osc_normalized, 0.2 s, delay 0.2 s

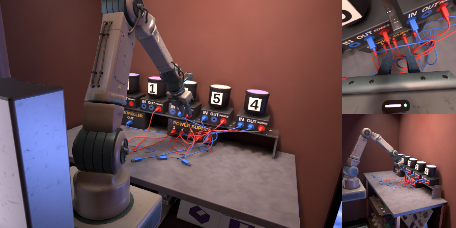R 624 -18 177, 52 -17 -84, -32 -95 0, 30. Base. Camera -385 -375 502, 88 37 -30, 41 -91 6

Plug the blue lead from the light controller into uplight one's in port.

[-0.114, -0.047, -0.082, -0.006, -0.005, -0.341, 0.46, 0.000, 0.000, 0.000]
